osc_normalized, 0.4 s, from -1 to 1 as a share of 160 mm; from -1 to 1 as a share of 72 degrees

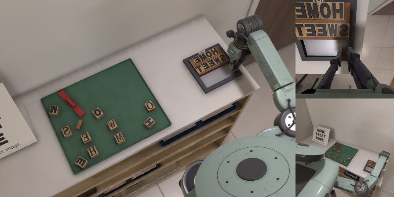R 530 -469 57, 0 0 -100, -16 -99 0, 14. Base. Camera 147 267 1226, 36 -27 -89, -61 -79 -1

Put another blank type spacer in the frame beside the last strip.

[-0.003, -0.019, -0.104, 0.000, 0.000, 0.000, 1.00, 0.000, 0.000, 0.000]
